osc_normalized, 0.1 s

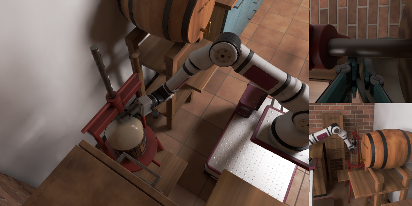R 668 -619 976, 95 -27 15, 15 -1 -99, 8. Camera 933 -220 1785, -42 -34 -84, -56 83 -6

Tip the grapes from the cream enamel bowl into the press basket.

[0.000, 0.000, 0.000, 0.000, 0.000, 0.000, 0.98]
